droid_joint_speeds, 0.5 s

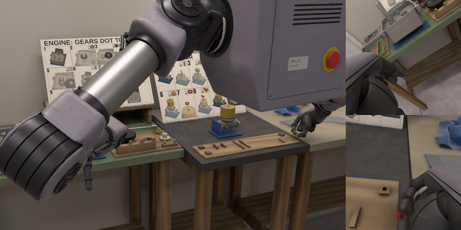R joints -11 53 85 66 -41 24, 423 -558 11, 5 42 -91, 90 -42 -14, 4, tips 15 32 108, 22 58 110, 5 44 65, -12 41 57, -27 39 53. L joints -49 56 142 4 -55 53, 292 342 118, 0 0 -100, -100 0 0, 96, tips 15 12 123, 26 -105 124, 5 -106 125, -16 -106 122, -40 -102 103. Torso joints 713. Base. Camera -613 607 597, 82 -48 -32, -50 -87 2

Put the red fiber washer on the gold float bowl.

[-0.07, 0.10, 0.09, 0.02, 0.02, 0.11, 1.00, 0.000, 0.000, 0.000, -0.002, -0.002, -0.001, 0.000, 0.002, -0.002, 0.000, 0.002, -0.002, 0.000, 0.000, 0.000, 0.00, 0.01, 0.00, 0.00, 0.00, 0.01, 0.00, 0.000, 0.000, 0.000, 0.000, 0.000, 0.000, 0.000, 0.000, 0.000, 0.000, 0.000, 0.000, 0.000, 0.000, 0.000, 0.000, 0.000, 0.000, 0.000]
